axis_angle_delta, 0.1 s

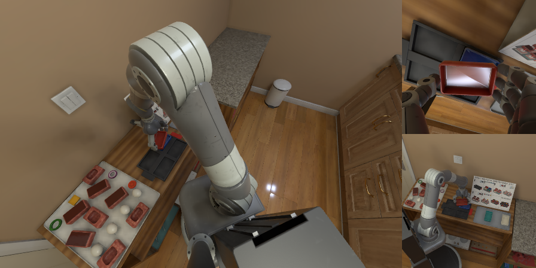R 480 219 114, 0 0 -100, 90 -43 0, 107, tips 0 -69 176, 30 62 178, 0 62 178, -30 62 178. Base. Camera 6 133 789, 51 -19 -84, -34 -94 0

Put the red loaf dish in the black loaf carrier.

position: -2.8 3.8 -1.0; rotation: 0.03 0.00 -1.00 8.8; gripper: 9.3; thumb: 0.0 1.2 0.1; index: 0.0 -0.6 0.1; middle: 0.0 -0.6 0.1; ring: 0.0 -0.6 0.1
base: 0.0 0.0 0.0
